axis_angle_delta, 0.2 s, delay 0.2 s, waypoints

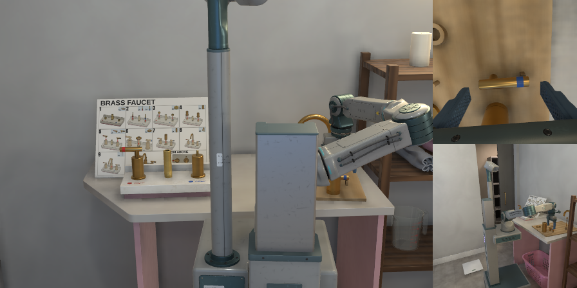R 473 -207 72, 5 0 -100, -2 -100 0, 94. Base. Camera -1300 52 706, 95 8 -29, 8 -100 -2

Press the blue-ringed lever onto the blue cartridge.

position: 0.2 -0.1 -2.0; rotation: -0.14 -0.92 0.37 0.1
base: 0.0 0.0 0.0
